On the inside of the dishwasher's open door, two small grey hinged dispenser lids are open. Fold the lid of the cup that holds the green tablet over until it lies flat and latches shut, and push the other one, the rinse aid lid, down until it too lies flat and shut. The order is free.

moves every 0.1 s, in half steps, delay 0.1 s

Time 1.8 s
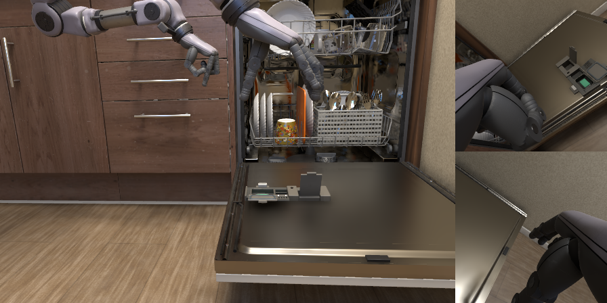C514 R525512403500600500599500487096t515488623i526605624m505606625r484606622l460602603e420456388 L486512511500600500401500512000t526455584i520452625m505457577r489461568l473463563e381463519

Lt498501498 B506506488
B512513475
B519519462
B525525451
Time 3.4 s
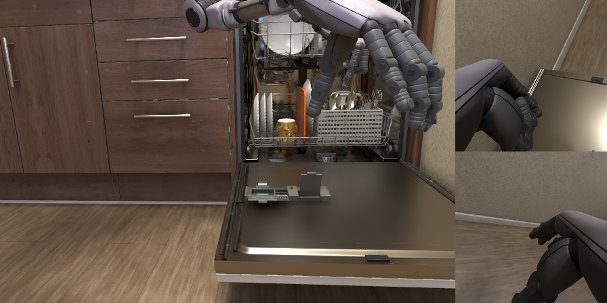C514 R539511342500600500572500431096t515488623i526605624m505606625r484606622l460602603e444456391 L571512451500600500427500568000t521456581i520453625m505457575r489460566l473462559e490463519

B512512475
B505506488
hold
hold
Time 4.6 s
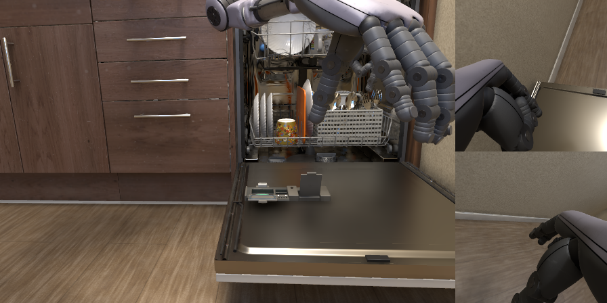C514 R537512334500600500567500425096t515488623i526605624m505606625r484606622l460602603e447456390 L577514441500600500434500575000t521456581i520453625m505457575r489460566l473462559e502464515

L458592515502514501500
L460592515502512501500
L463590514502512501500
L464586516502514501500
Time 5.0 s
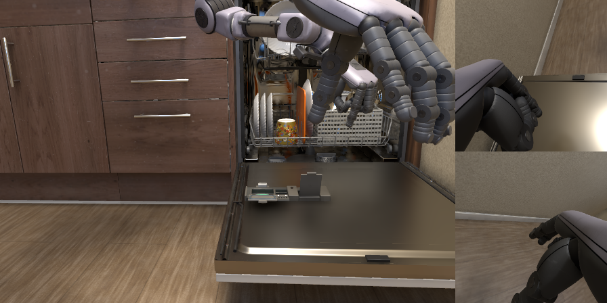C514 R536512334500600500567500425096t515488623i526605624m505606625r484606622l460602603e447456390 L568534444499600502442498581000t521456581i520453625m505457575r489460566l473462559e494466512

L461588518502514501500
L461588520502514501500
L461588520502514501500
L469578520500512500500
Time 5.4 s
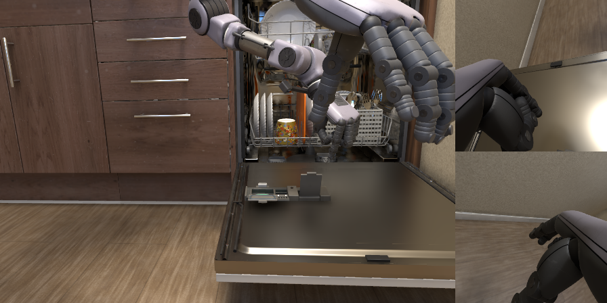C514 R537512334500600500567500425096t515488623i526605624m505606625r484606622l460602603e447456390 L560553448499600503450497587000t521456581i520453625m505457575r489460566l473462559e491467509

L473568521500512500500
L480552525502514501500
L487536531502514501500
L495514538502514501500
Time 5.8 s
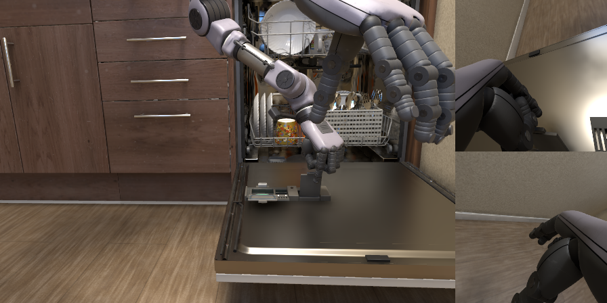C514 R537511334500600500567500425096t515488623i526605624m505606625r484606622l460602603e447456390 L554568452499600504459496591000t521456581i520453625m505457575r489460566l473462559e492468506

L500500548504514501500
L504494551502514501500
L506494552502514501500
L506502550502512501500
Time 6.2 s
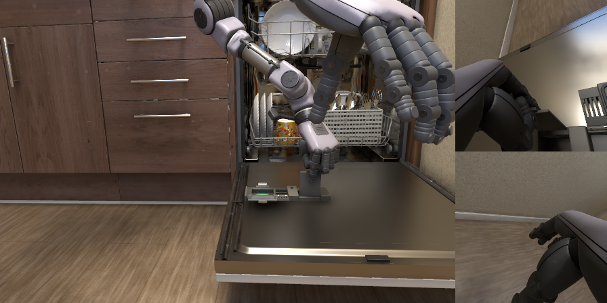C514 R537512334500600500567500425096t515488623i526605624m505606625r484606622l460602603e447456390 L554569461500600506468494595000t521456581i520452625m505457575r489460566l473462559e495466512

L505510547502512501500
L503520545502514501500
L503528540502514501500
L503534532502514501500
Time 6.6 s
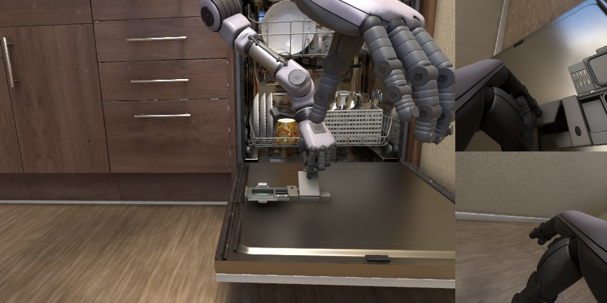C514 R537511334500600500567500425096t515488623i526605624m505606625r484606622l460602603e447456390 L555571471500600507478493597000t521456581i520452625m505457575r489460566l473462559e500464516

L503536524502514501500
L504532516502514501500
L502526509502512501500
L501524504502508501500
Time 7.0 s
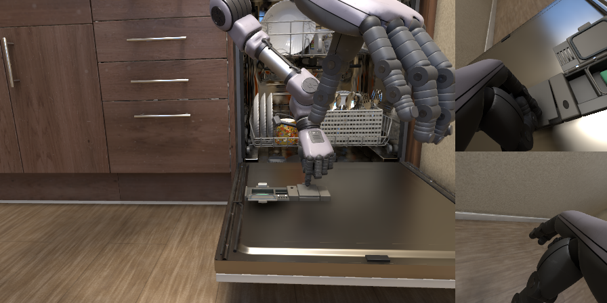C514 R537512334500600500567500425096t515488623i526605624m505606625r484606622l460602603e447456390 L555578477501600508488492599000t521456581i520453624m505457575r489460566l473462559e507464511

L499530510i500498501
L498528514i500496502
L498528522i501492504
hold
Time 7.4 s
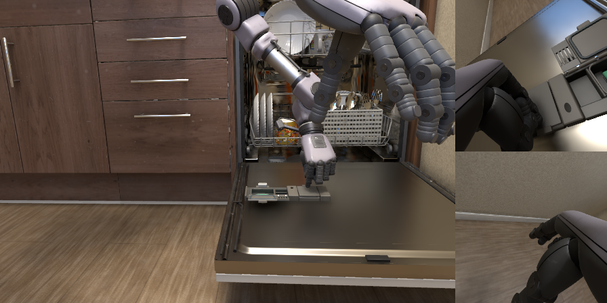C514 R536511332500600500567500425096t515488623i526605624m505606625r484606622l460602603e447456390 L555580474500600507491493599000t521457581i519466618m505457575r489460566l473462559e511464506

L502498513500500500500i501485507
L500498513500500500500i501482509
R501502511 Li501484507
R501498496 Li501484506
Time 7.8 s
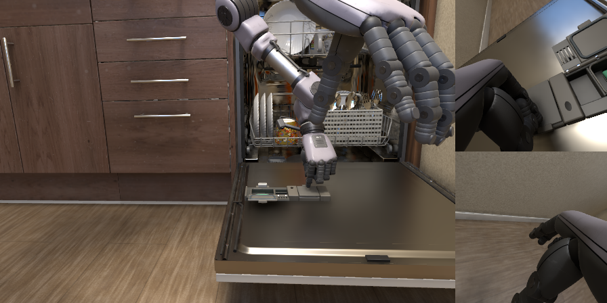C514 R537512334500600500567500426096t515488623i526605624m505606625r484606622l460602603e447456390 L556580475498600508490491599000t521458581i520461621m505457575r489460566l473462559e510465506

Li501484505
hold
L499504502i502480507
L498504499i502479507
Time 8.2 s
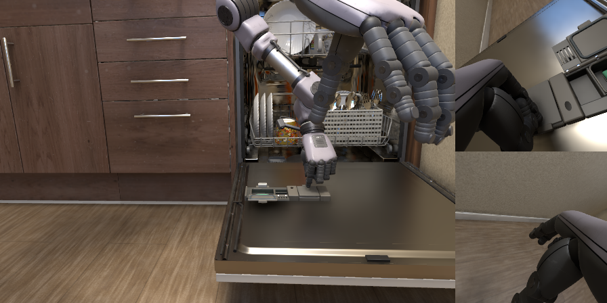C514 R537512334500600500567500425096t515488623i526605624m505606625r484606622l460602603e447456390 L556579475498600508490492599000t521458581i520461621m505457575r489460566l473462559e510464506

L497504495i502480506
L498502493i502479506
L497502495i502477506
L494492500499500498500i502478505
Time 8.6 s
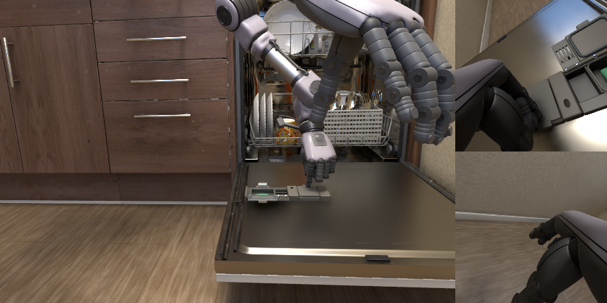C514 R537512334500600500567500425096t515488623i526605624m505606625r484606622l460602603e447456390 L556579476499600508490491599000t521457581i520456623m505457575r489460566l473462559e510464508

L488480505499502496500i502479505
L474468488506506495500i501484503
L462460466511508497500i500505499
L447466440517510499500i499512497
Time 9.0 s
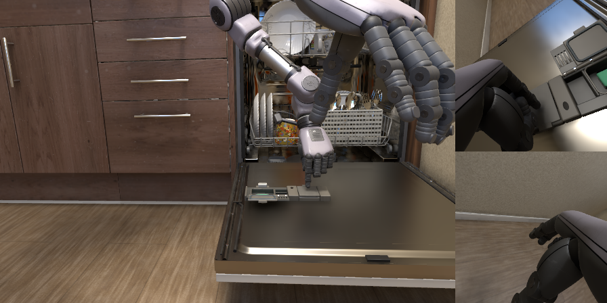C514 R537512334500600500567500425096t515488623i526605624m505606625r484606622l460602603e447456390 L554575476501600510493490599000t521456581i522436629m505457575r489460566l473462559e504464514

L435476423521510500500i499514497
L429490414525510499500
L428502418527512500500i500505499
L431514423529512500500i500505498
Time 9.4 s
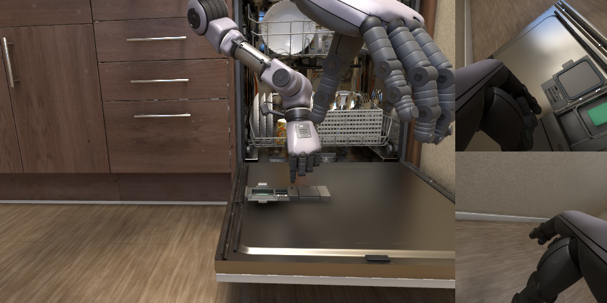C514 R537512334500600500567500425096t515488623i526605624m505606625r484606622l460602603e447456390 L541569462503597524499476597000t521456581i521448626m505457575r489460566l473462559e488468508

L436524429529510500500
L443536437527508502500
L452544450523506500500i500501500
L469540476515504500500i500502500
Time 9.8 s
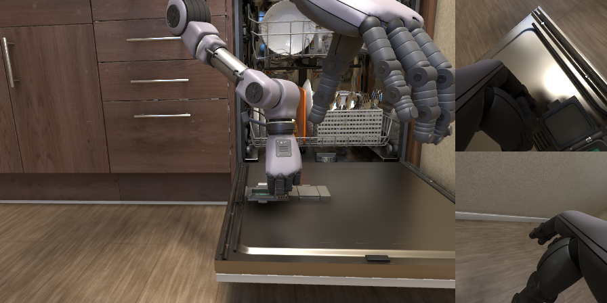C514 R537512334500600500567500425096t515488623i526605624m505606625r484606622l460602603e447456390 L527574448504590543507457590000t521456581i520453624m505457575r489460566l473462559e479470486

L482534499509502498500i500501500
L495520511502500499500i500499500
hold
L502502501
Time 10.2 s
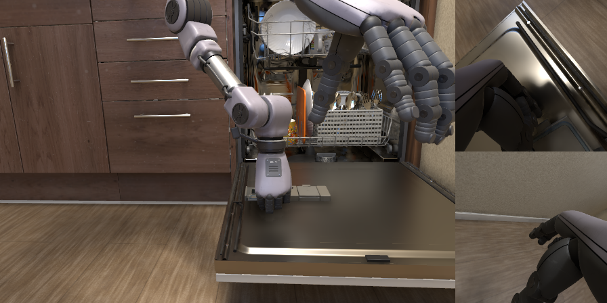C514 R537512334500600500567500425096t515488623i526605624m505606625r484606622l460602603e447456390 L522581445505587549508450586000t521456581i520454624m505457575r489460566l473462559e480470478

hold
Li500498501
L499500502
L500502513
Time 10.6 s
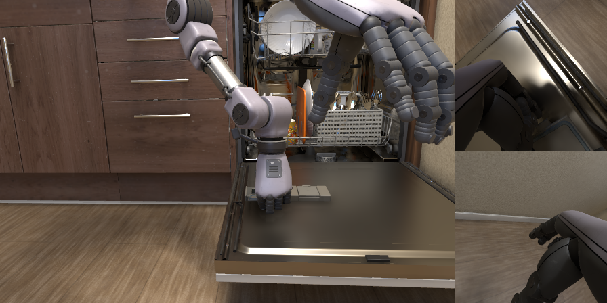C514 R537512334500600500567500425096t515488623i526605624m505606625r484606622l460602603e447456390 L522581445505587549508451587000t521457581i520455624m505457575r489460566l473462559e481470478

L502502521
L501498523
L500490521
L501474519
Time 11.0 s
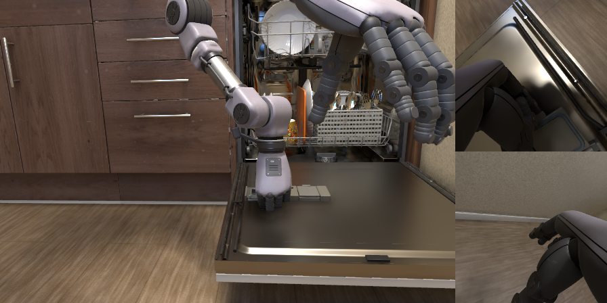C514 R537512334500600500567500425096t515488623i526605624m505606625r484606622l460602603e447456390 L523581449505587549508451587000t521456581i520453625m505457575r489460566l473462559e480470480

L503460520
L502456528498500501500
L504456535494500500500
L504460543489500501500
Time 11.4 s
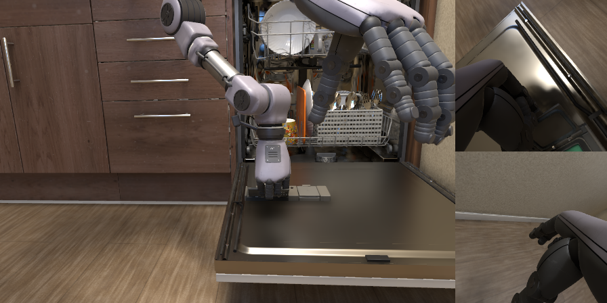C514 R537512334500600500567500425096t515488623i526605624m505606625r484606622l460602603e447456390 L523574453505588548508452587000t521456581i520453625m505457575r489460566l473462559e475470488

L504466549487500502500
L504480556483500501500
L507490561479500502500
L505502560478500504500
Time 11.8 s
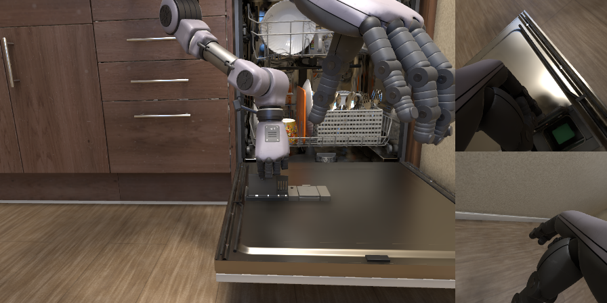C514 R537512334500600500567500425096t515488623i526605624m505606625r484606622l460602603e447456390 L524567463504592539508461592000t521456581i520453625m505457575r489460566l473462559e473468504

L506514558476500503500
L506524552477500501500
L503532545477500501500
L502534534477498501500
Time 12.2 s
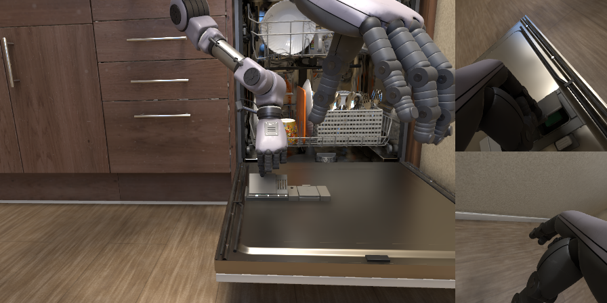C514 R537512334500600500567500425096t515488623i526605624m505606625r484606622l460602603e447456390 L525569474503597523509476597000t521456581i520453625m505457575r489460566l473462559e478463519

L503532526480498503500
L502526515487500502500
L502522507491500502500
L500520500
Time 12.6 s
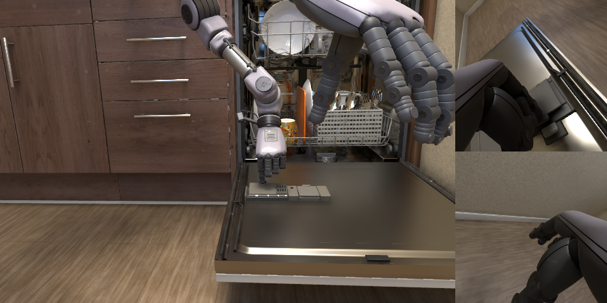C514 R537512334500600500567500425096t515488623i526605624m505606625r484606622l460602603e447456390 L525576480502599510509490599000t521456581i520453625m505457575r489460566l473462559e485462522

L498520499
L499520502
L500520506
hold
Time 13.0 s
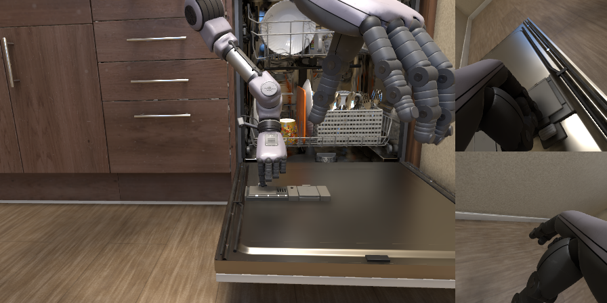C514 R536512334500600500567500425096t515488623i526605624m505606625r484606622l460602603e447456390 L525579478501600507508493599000t521457581i520459622m505457575r489460566l473462559e487463520

Li501494503
Lt500499500i501493503
Li501491504
L502514515i501489505
L500496515
